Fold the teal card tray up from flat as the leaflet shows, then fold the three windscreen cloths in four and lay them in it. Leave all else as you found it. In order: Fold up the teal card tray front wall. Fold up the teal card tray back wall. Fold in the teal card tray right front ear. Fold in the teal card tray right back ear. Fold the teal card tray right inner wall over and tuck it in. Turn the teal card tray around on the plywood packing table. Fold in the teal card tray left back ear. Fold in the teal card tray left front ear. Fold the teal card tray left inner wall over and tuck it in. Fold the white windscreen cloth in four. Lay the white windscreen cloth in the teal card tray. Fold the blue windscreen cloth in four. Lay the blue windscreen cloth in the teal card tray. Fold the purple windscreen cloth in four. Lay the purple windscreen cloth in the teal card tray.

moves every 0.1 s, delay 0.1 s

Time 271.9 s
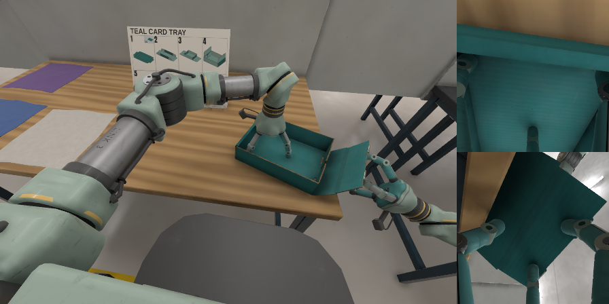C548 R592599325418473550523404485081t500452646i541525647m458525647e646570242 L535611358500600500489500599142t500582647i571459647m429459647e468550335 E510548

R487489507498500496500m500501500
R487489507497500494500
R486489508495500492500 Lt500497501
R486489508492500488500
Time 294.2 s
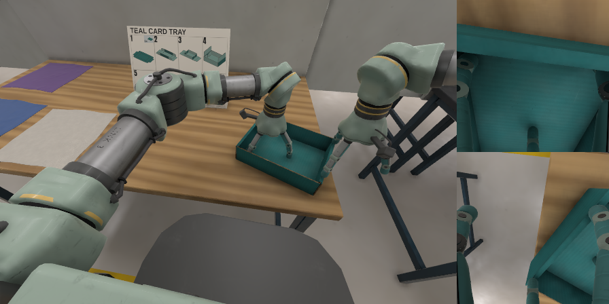C548 R585593330513599492415515551142t500418647i572541647m429541647e619511284 L535611357500600500489500599142t500582647i571459647m429459646e469549334 E510548

R499510499i499500500m500500499 Li496505502
R499510499i498499500
R500510499m501500499 Lt500497501
Rm501500500 Lm504503502
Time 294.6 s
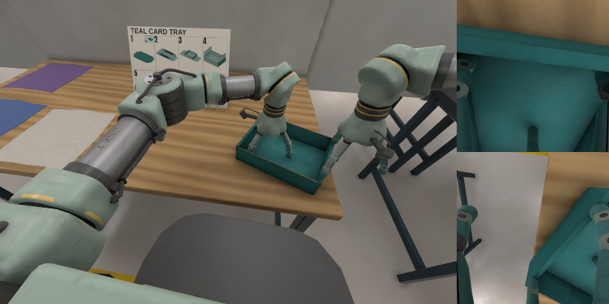C548 R585594331512599493415513551142t500418647i573542646m428541646e621512284 L535611358500600500489500599142t500582647i571459647m429459647e469549335 E510548

R500509499i497499501 Li496505501
Ri496499501m502500501
Ri496499502 Lt500497501
Ri495499502
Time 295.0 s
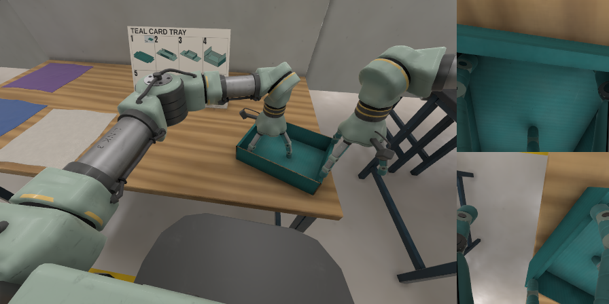C548 R579598329511599493416513553142t500418646i573542645m428541645e614517281 L530615357500600500491500600142t500582647i571459646m429460647e463554336 E510548

R500508499498500497500i495498503m503500502 Lm505502502
Rt500505500i491496502m507497501 Li496505503
R500505499t500512500i486493501m513493501
R500502499t500512500
